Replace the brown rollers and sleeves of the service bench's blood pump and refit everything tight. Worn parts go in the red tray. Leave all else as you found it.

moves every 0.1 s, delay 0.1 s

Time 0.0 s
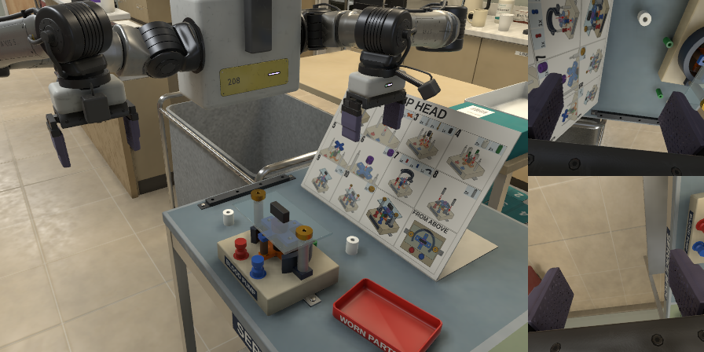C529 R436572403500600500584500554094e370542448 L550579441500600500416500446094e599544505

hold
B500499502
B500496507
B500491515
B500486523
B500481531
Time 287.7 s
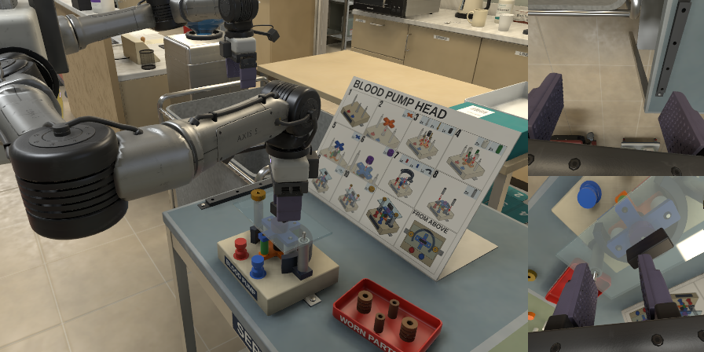C529 R512601400499600501481499598042e450553349 L484579524500600500539500408094e429544584

R519507464499481499500
R518510465500481500500
R518513466500482500500
R517517467500482500500
R517520469500481499500
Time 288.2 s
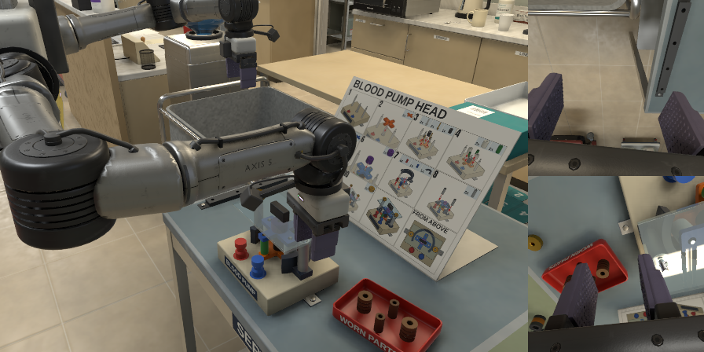C529 R521607384500600501452499588042e448555348 L484579524500600500539500408094e429544584

R516522469499481499500
R516523469499481500500
R516522469500481500500
R517522470500481500500e511500508 Le500501500
R517522469500481499500e513501508
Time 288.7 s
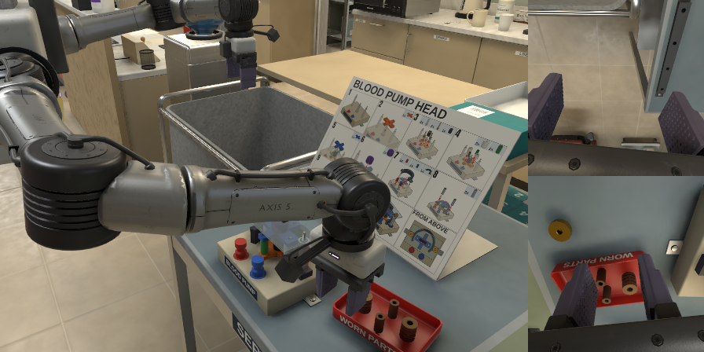C529 R530619367499600500425499566042e452556350 L484579524500600500539500408094e429544584

R517521470500482499500e514502510
R514521472499485500500
R512519478499488500500
R507512488500493500500
R503505496500497499500
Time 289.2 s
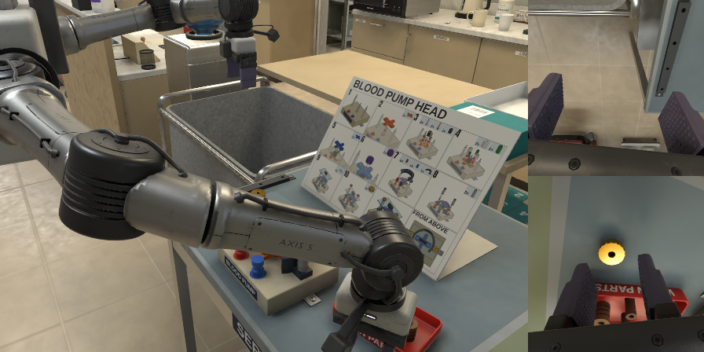C529 R537629355500600500411499546042e459558356 L485579524500600500539500408094e429545583

hold
hold
R499510499
R499520499
R499522500
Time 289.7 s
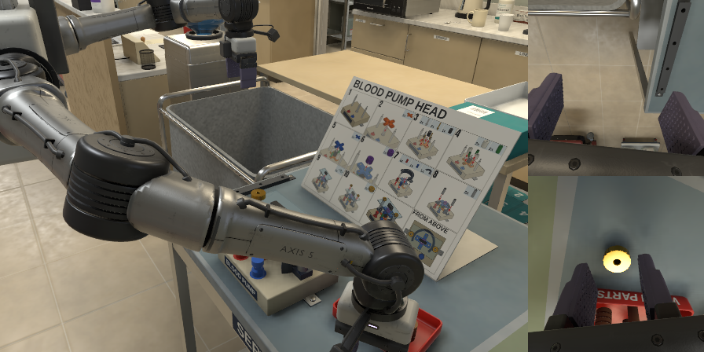C529 R537633354500600500411500546042e459560356 L485579524500600500539500408094e429545583

R500516500
R500509500
hold
hold
hold
R500500500500500500460
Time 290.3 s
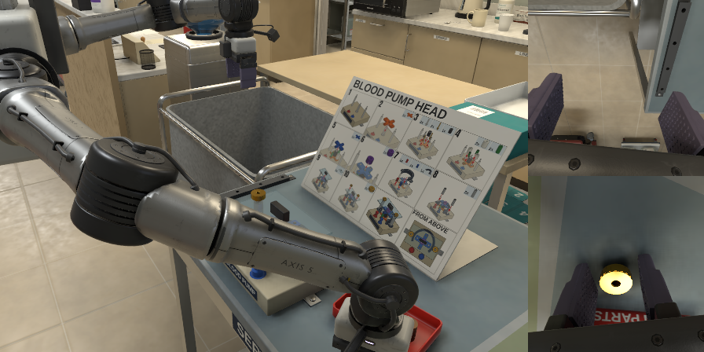C529 R537638354500600500411500546042e460562357 L484579524500600500539500408094e429545583

R500500500500500500460
R500500500500500500460
R500500500500500500462
hold
hold
R500492500500499500500
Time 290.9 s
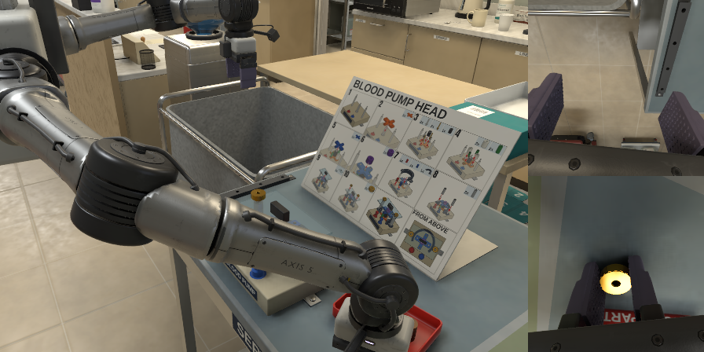C529 R537638354500600500411500546026e460562357 L484579524500600500539500408094e429545583

R500480500500496500500
R499472504500492500500
R495471511500486500500
R491475519500482501500
R489479525500481501500
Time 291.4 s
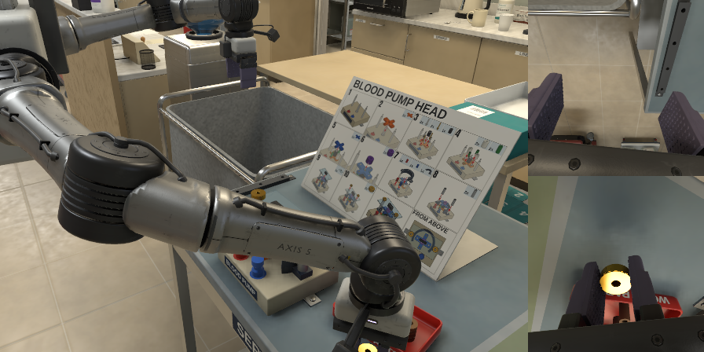C529 R535625359500600500404500528026e456558353 L484579524500600500539500408094e429545583

R488481528500481500500
R487481528500481500500
R487481528500481500500
R488481528500482501500
R488481528501481501500
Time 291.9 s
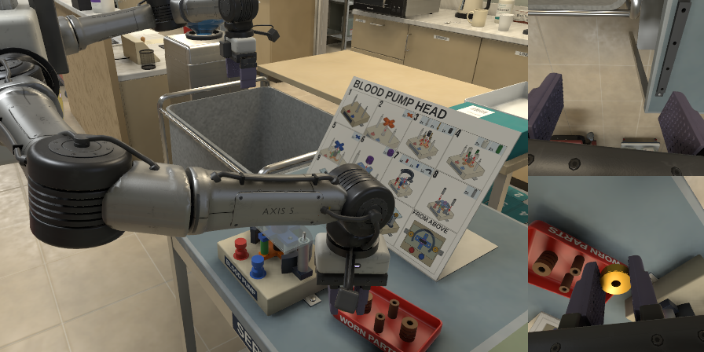C529 R528616372500600499400500497026e451556349 L484579524500600500539500408094e429545583

R488481528501481500500
R487481528500481500500e497494498
R487481528500481500500
R488481529500481500500
R488482528500482501500
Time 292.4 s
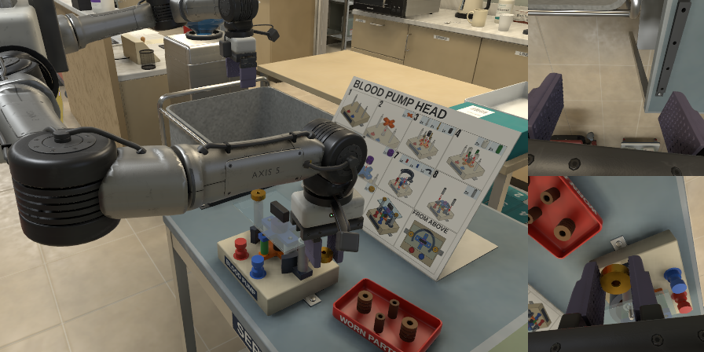C529 R522606387501600500407500462026e449554348 L484579524500600500539500408094e429544584

R488484527500482501500
R489489524501484500500
R492494518501488500500
hold
hold
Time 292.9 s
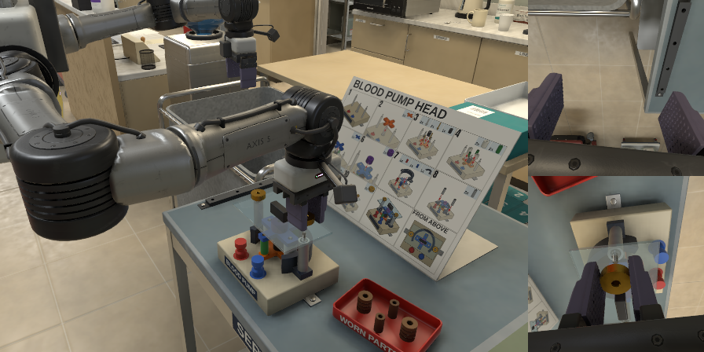C529 R516600399500600500421500439026e451553349 L484579524500600500539500408094e429544584

hold
hold
R500509500
R500517500
R500519500
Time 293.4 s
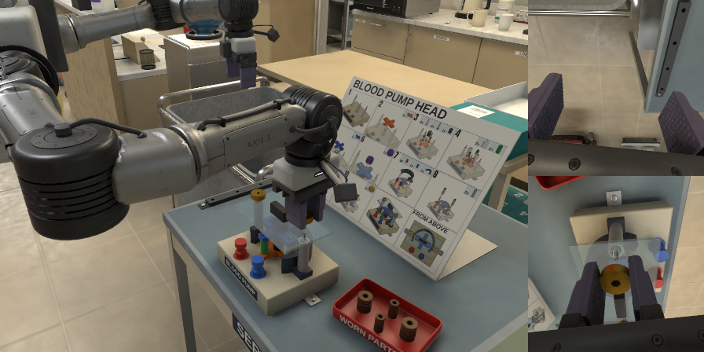C529 R516604399500600500421500439026e451553349 L484579524500600500539500408094e429544584

R500515500499503500500
R501508500500522500500
R500502500500542500500
R500501499500553500500e500497500 Le499500500
R500501499500556500500
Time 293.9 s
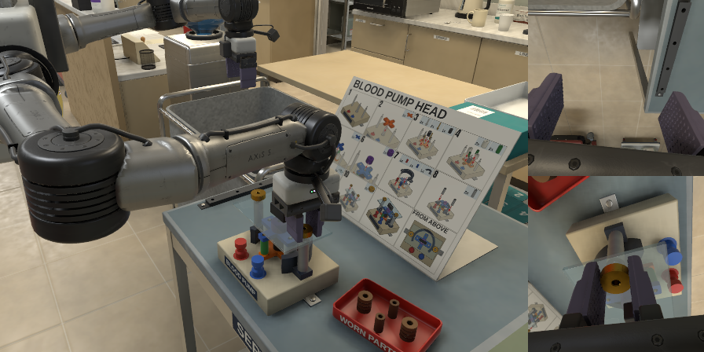C529 R516607399500600500401500485025e451554350 L485579524500600500539500408094e429544584

R500501499500556500500
R500501500500555500500
R500501500500555500500
R500501500500555500500
R500501499500556500500
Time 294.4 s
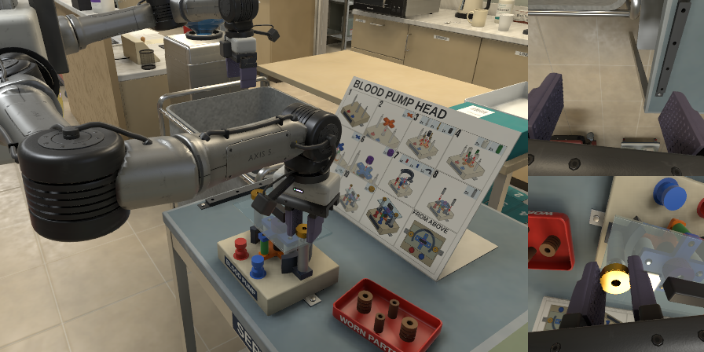C529 R516607399500600500427500568025e451554350 L485579524500600500539500408094e429544583

R500501500500556500500e499498500
R500501500500555500500
R500501500500555500500
R499501500500555500500
R499501500500555500500
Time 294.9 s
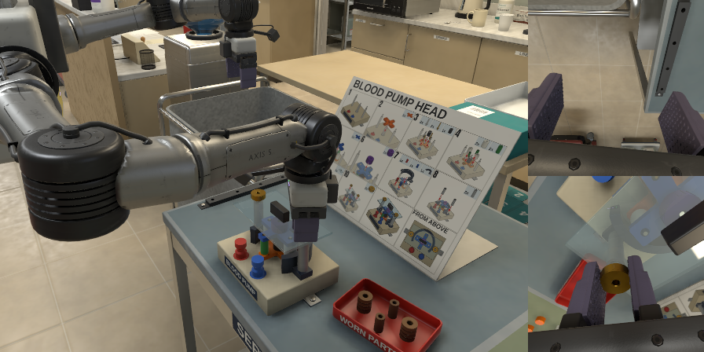C529 R516607399500600500519500598025e451554350 L484579524500600500539500408094e429544584

R499501500500555500500
R500501500500555500500e500497500 Le500500499
R500501500500555500500
R500501500500555500500
R500501500500555500500
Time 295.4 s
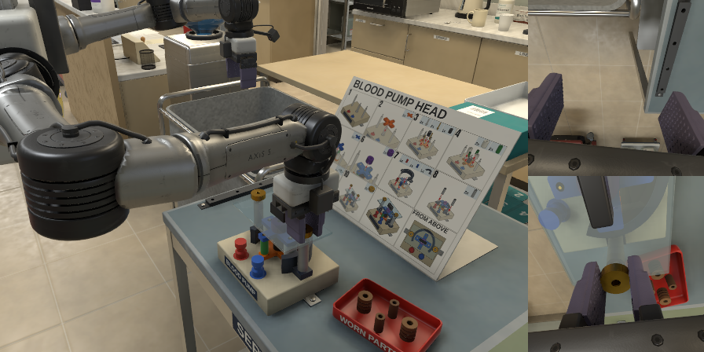C529 R516607399500600500593500537025e451554350 L484579524500600500539500408094e429544583

R500501500500555500500
R500501500500555500500
R500501500500551500500
R500501500500533500500
R500501500500513500500
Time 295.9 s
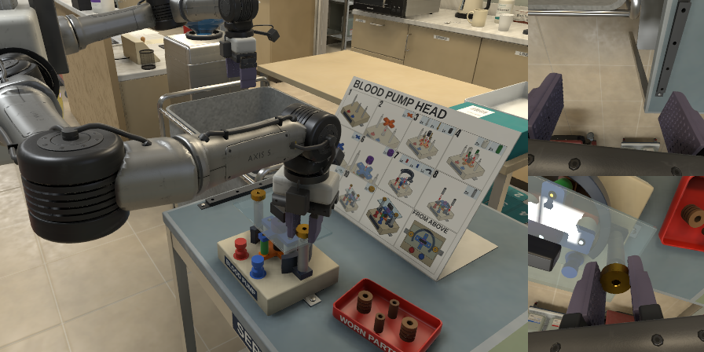C529 R516607399500600500585500447025e451554350 L484579524500600500539500408094e429544583

hold
hold
R500501500500499500512
hold
hold
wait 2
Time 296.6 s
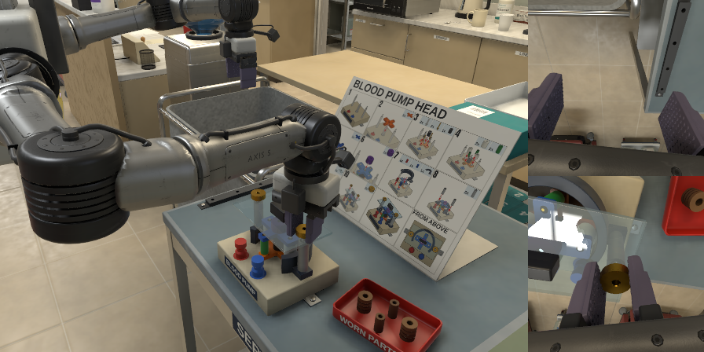C529 R516608399500600500582500442033e451554350 L484579524500600500539500408094e429544584

R500500500500500500500
R500499500500496500500
R500499500500477500500e500497501
R500500500500456500500
R501500501500445500500
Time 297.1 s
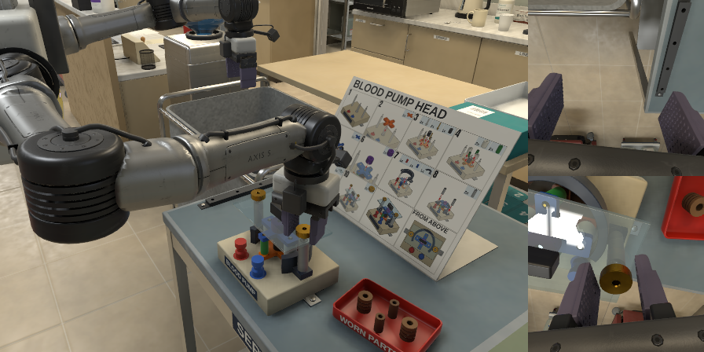C529 R516607399500600500592500462037e451554350 L484579524500600500539500408094e429544584

R500500500500443500500
R500499500500443500500
R500500500500442500500
R500500500500443500500e501497501 Le500500499
R500500500500443500500
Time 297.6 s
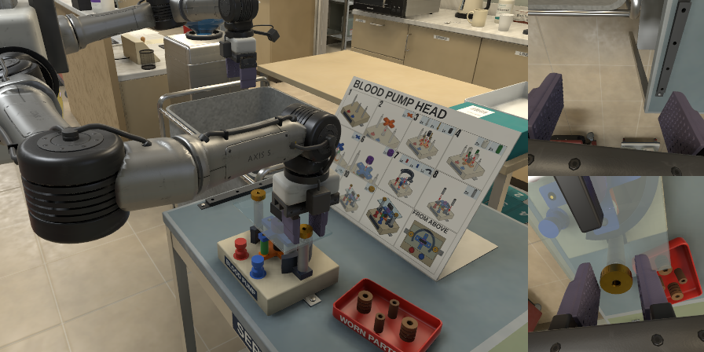C529 R516608399500600500573500569037e451554350 L484579524500600500539500408094e429544584

R500499500500443500500
R500501500500443500500
R500501500500443500500
R500500500500443500500
R500500500499443500500
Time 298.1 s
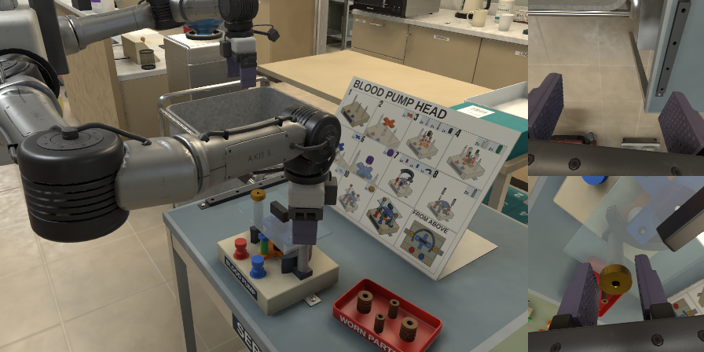C529 R516608399500600500488500599037e451554350 L484579524500600500539500408094e429544583

R500500500499443500500e501497502
R500500500500443500500
R500499500500443500500
R500500499500443500500
R500500500500442500500
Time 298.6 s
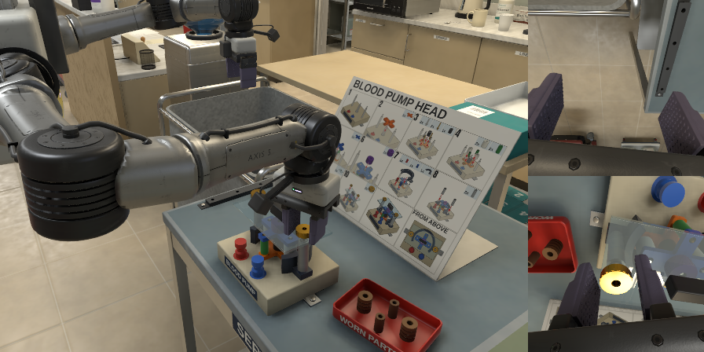C529 R516607399500600500408500539037e451554350 L484579524500600500539500408094e429544583

R500500500500443500500
R500500500500443500500
R500500500500443500500e500497500 Le500501500
R500500500500443500500
R500500500500443500500
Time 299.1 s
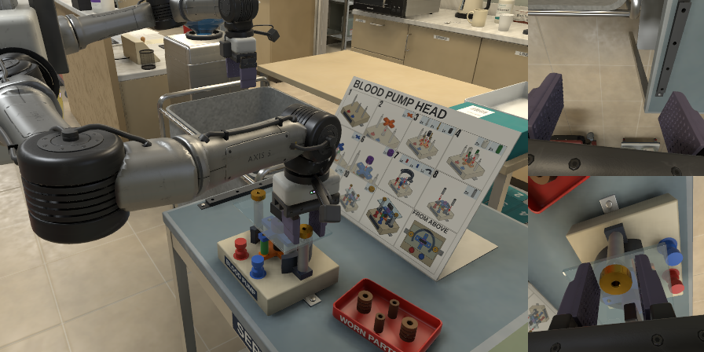C529 R516607399500600500427500432037e451553350 L484579524500600500539500408094e429544584

R500501500500443500500
R500500500500442500500
R500500500500442500463
R500500500500443500500
R500500500500447500500e499497501
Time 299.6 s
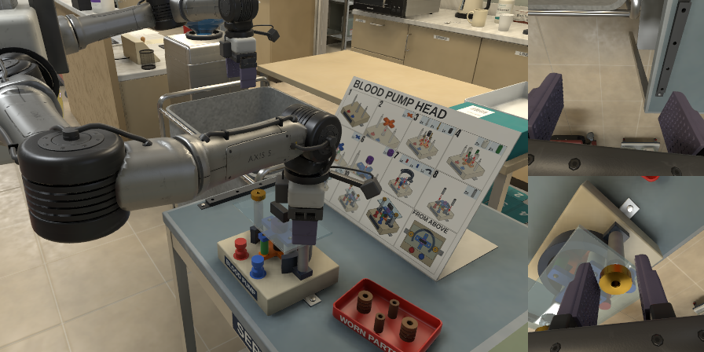C529 R516608399500600500512500401037e451554350 L484579524500600500539500408094e429544584

R500500500500466500500
R500500500500491500500
R500500500500521500500
R500500500500544500500
R500500500500555499500
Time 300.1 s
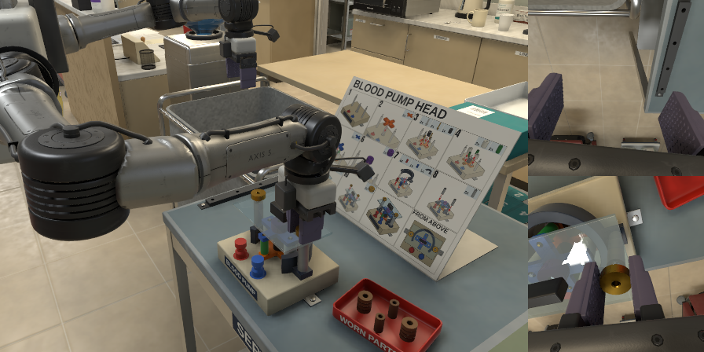C529 R516608399500600500520500402026e451554350 L484579524500600500539500408094e429544584

R500500500500557500500
R500500500500558500500
R500500500500557500500
R500500500500557500500e500497500 Le500500499
R500500500500557500500
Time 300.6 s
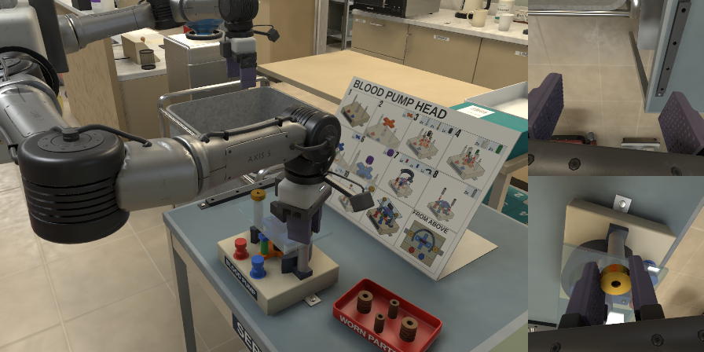C529 R516608399500600500433500426026e451554350 L484579524500600500539500408094e429544584

R500500500500557500500
R500500500500558500500
R500500500500557500500
R500500500500557500500
R500500500500558500500e499497501
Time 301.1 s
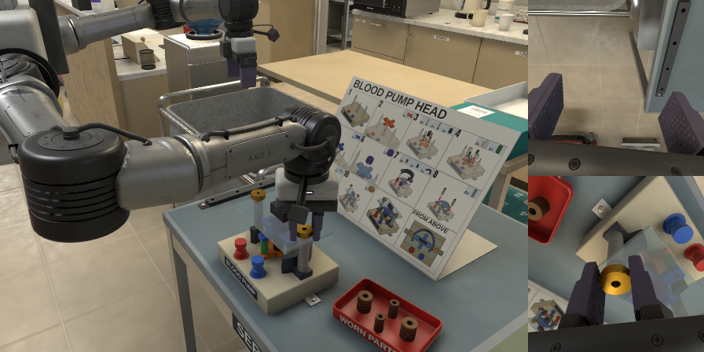C529 R516608399500600500402500520026e451554350 L485579524500600500539500408094e429544583

R500500500500557500500
R500500500500557500500
R500500500500557500500
R500500500500557500500
R500500500500557500500
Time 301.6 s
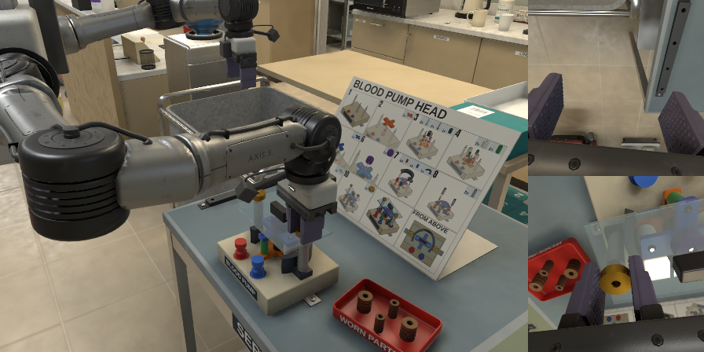C529 R516608399500600500469500595026e451554350 L484579524500600500539500408094e429544583

R500500500500558500500
R500500500500558500500e499498500
R500500500500557500500
R500500500500557500500
R500500500500557500500
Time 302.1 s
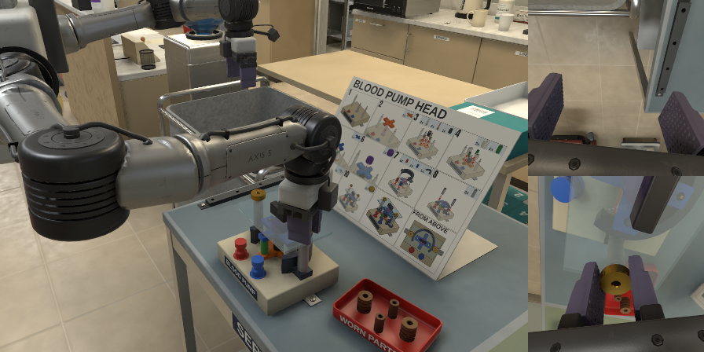C529 R516608399500600500566500575026e451554350 L484579524500600500539500408094e429543584

R500500500500557500500
R500500500500557500500
R500500500500557500500e500497500 Le500500499
R500500500500557500500
R500500500500553500500
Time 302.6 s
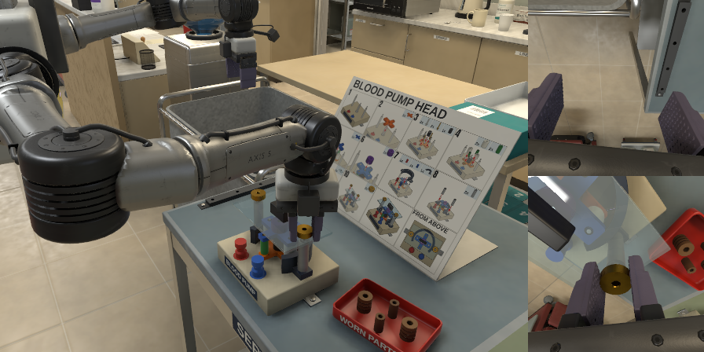C529 R516608399500600500598500480026e451554350 L485579524500600500539500408094e429544583

R500500500500534500500
R500499500500514500500
hold
hold
hold
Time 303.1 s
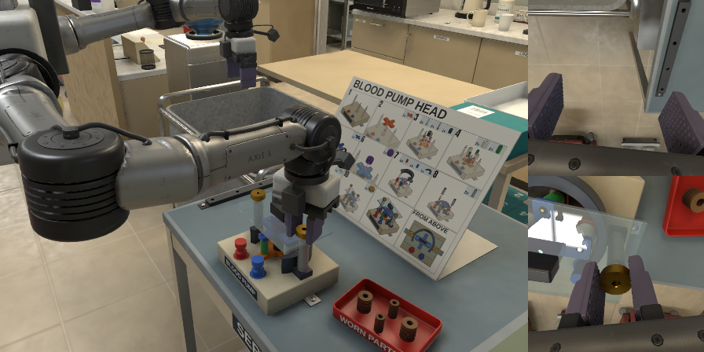C529 R516608399500600500582500442026e451554350 L484579524500600500539500408094e429543583

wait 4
R500498500500500500511
hold
hold
hold
R500499500
hold
R500501500500487500500
R500501500500465500500
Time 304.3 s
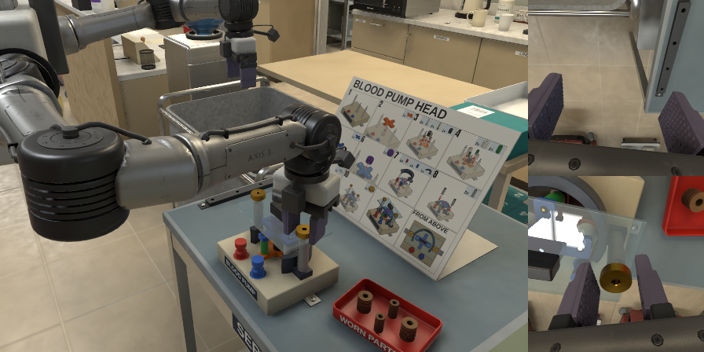C529 R516607399500600500586500448037e451554350 L484579524500600500539500408094e429543583

R500500500500449500500
R500500500500444500500
R500500500500443500500e499497501
R500500500500443500500 Le501504500
R500499500500443500500
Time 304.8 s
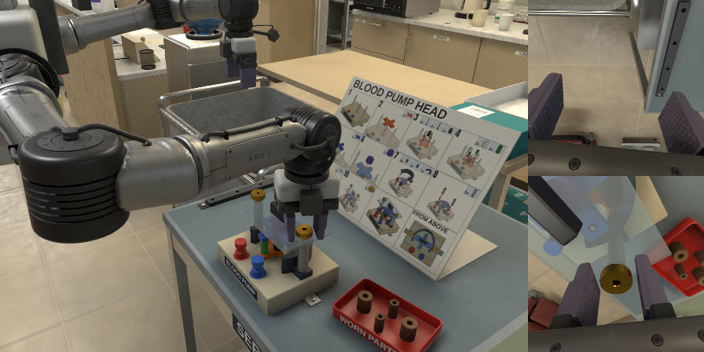C529 R516608399500600500594500533037e451553350 L484579524500600500539500408094e429544584

R500500500500442500500
R500500500500443500500
R500500500500443500500
R500500500500443500500
R500500500500443500500
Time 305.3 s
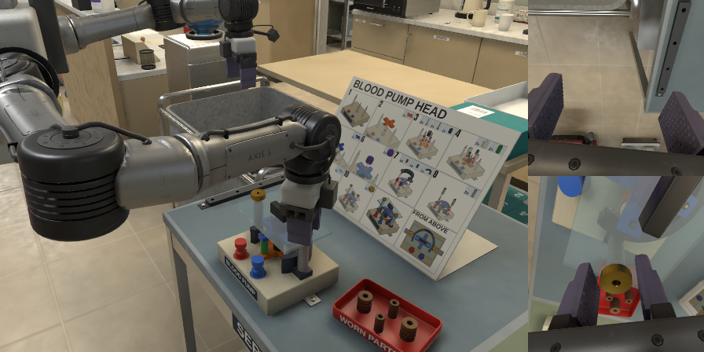C529 R516607399500600500519500598037e451554350 L484579524500600500539500408094e429544584

R500500500500443500500
R500500500500443500500e500498501
R500500500500443500500
R500500500500443500500
R500500500500443500500
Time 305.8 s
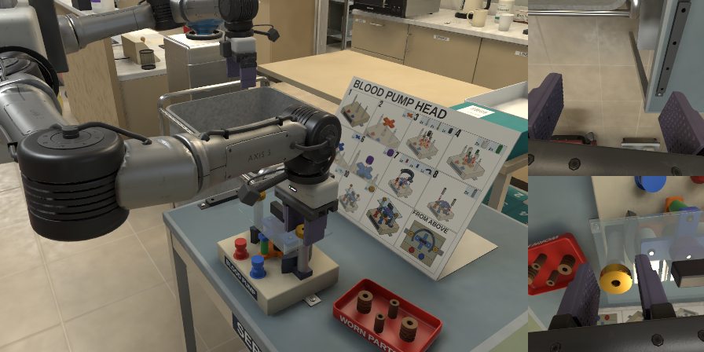C529 R516607399500600500418500557037e451554350 L485579524500600500539500408094e429544584

R500500500500443500500
R500500500500442500500
R500500500500443500500e500497500 Le500500499
R500500500500443500500
R501499500500443499500
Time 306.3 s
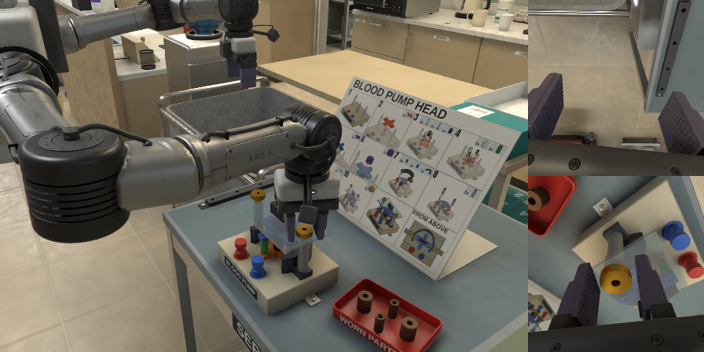C529 R516608399500600500405500468037e451553350 L484579524500600500539500408094e429544583

R500500500500443500500
R500501500500443500500
R500500500500443500500
R500500500500443500500
R500500500500442500463e499498500
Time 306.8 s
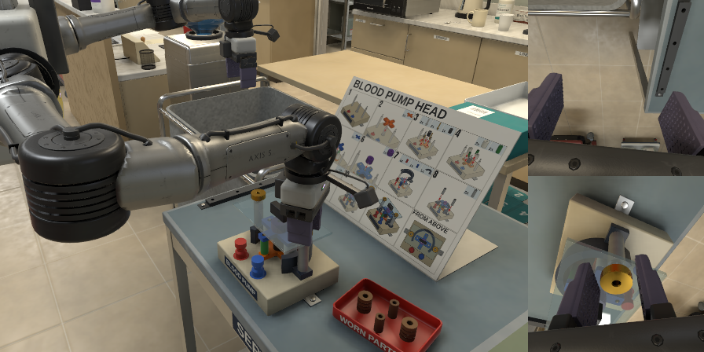C529 R516607399500600500490500400037e451554350 L484579524500600500539500408094e429544583

R500500500500442500500
R500500500500455500500
R500500500500478500500
R500500500500507500500
R500501500500534500500
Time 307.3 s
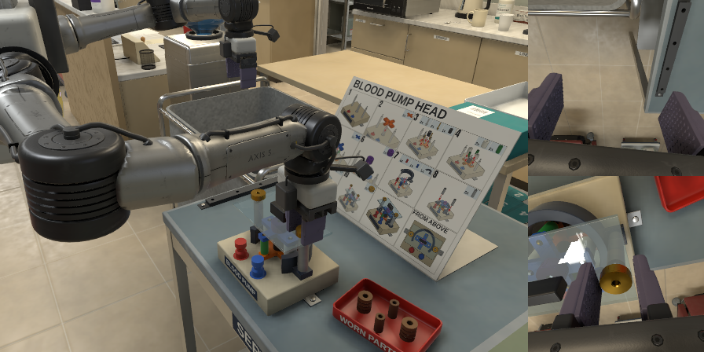C529 R516607399500600500549500413027e451554350 L484579524500600500539500408094e429544584

R500501500500551500500
R500501500500557500500
R500501500500557500500e500497500 Le500500499
R500501500500557500500
R500501500500558500500
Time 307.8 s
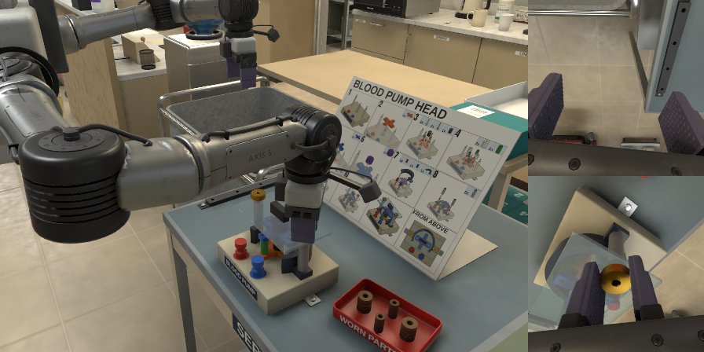C529 R516608399500600500459500409026e451554350 L485579524500600500539500408094e429544583

R500501500500558500500
R500501500500557500500
R500501500500557500500
R500501500500557500500e500498501
R500501500500557500500
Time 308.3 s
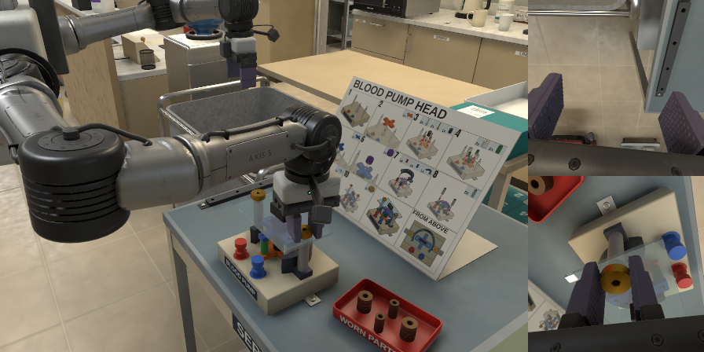C529 R516608399500600500401500490026e451554350 L484579524500600500539500408094e429544583

R500501500500558500500
R500501500500558500500
R500501500500557500500
R500501500500557500500
R500501500500557500500e500498501
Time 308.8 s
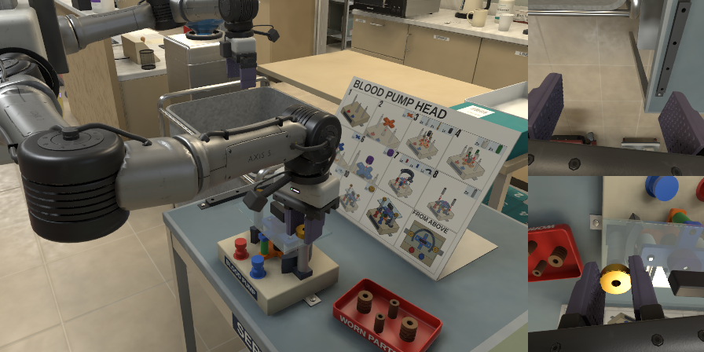C529 R516608399500600500450500587026e451554350 L484579524500600500539500408094e429544584

R500500500500557500500
R500500500500558500500
R500500500500558500500
R500500500500557500500
R500500500500557500500
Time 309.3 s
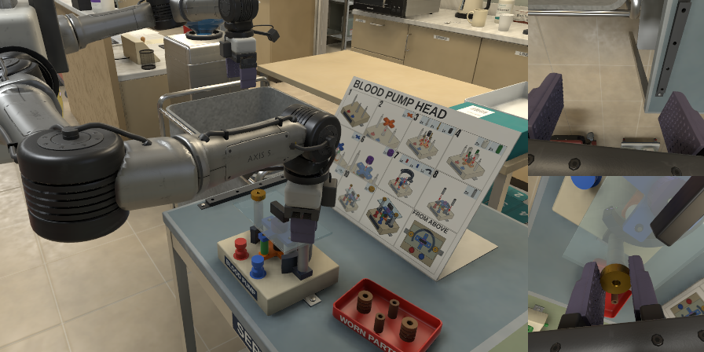C529 R516608399500600500550500587026e451554350 L484579524500600500539500408094e429544584

R500500500500557500500e501497501 Le500500499
R500500500500558500500
R500500500500558500500
R500500500500557500500
R500500500500557500500
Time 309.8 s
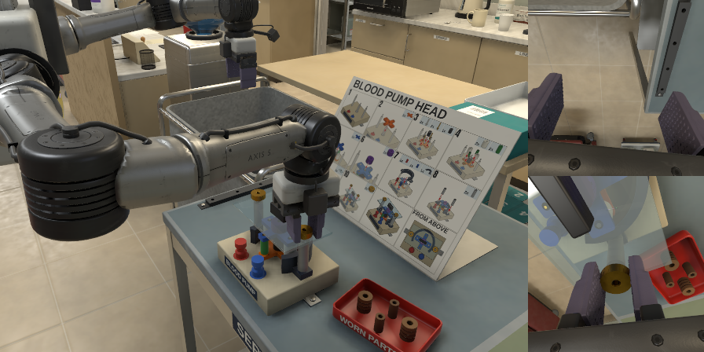C529 R516608399500600500599500511026e451554350 L484579524500600500539500408094e429544583

R500500500500557500500
R500500500500545500500
R500500500500523500500
hold
hold
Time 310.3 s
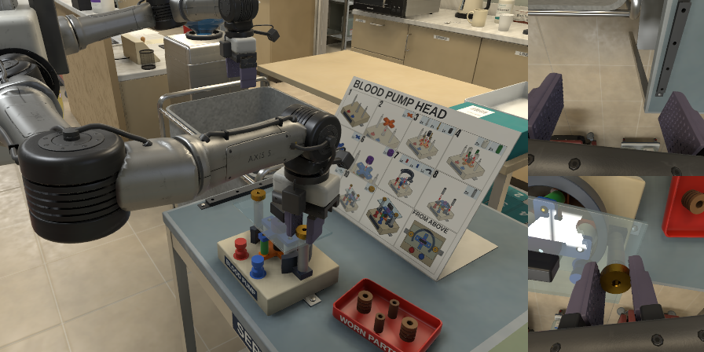C529 R516608399500600500582500442026e451554350 L484579524500600500539500408094e429544583

hold
hold
hold
R500501500
hold
hold
R500501500500500500511
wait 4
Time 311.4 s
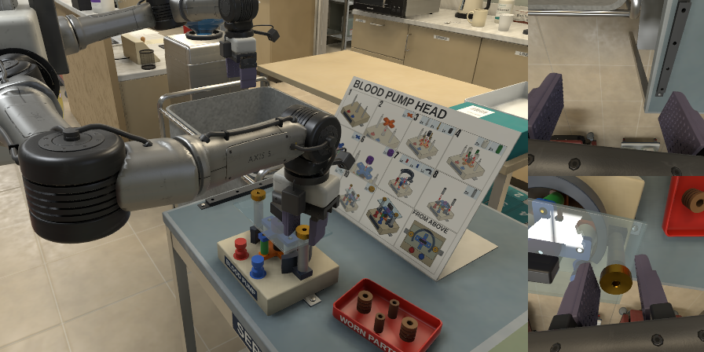C529 R516608399500600500582500442037e451554350 L484579524500600500539500408094e429544583

hold
R500500500500487500500
R500500500500465500500e500498501
R500500500500449500500
R500500500500444500500
R500500500500443500500
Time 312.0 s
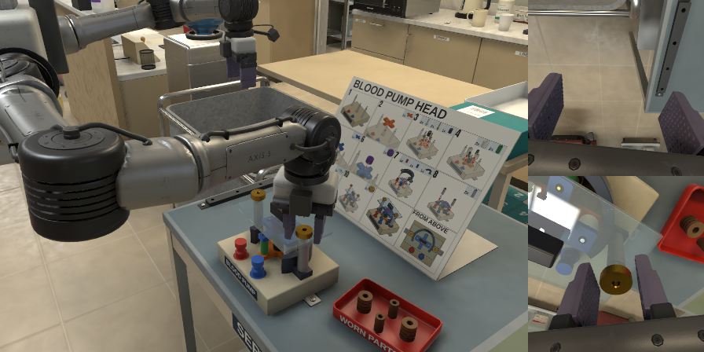C529 R516608399500600500600500492037e451554350 L484579524500600500539500408094e429544583

R500500500500443500500e499498501
R500500500500443500500
R500499500500443500500
R500500499500443501500
R500500500500443500500
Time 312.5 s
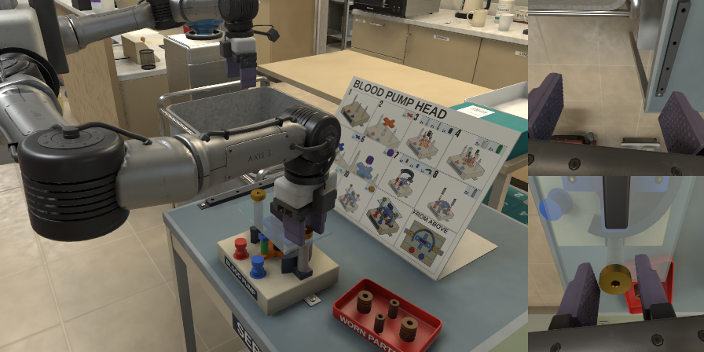C529 R516608399500600500557500582037e451554350 L484579524500600500539500408094e429544583

R500500500500442500500
R500500500500442500500e500498501
R500500500500443500500
R500500500500443500500
R500501500500443500500
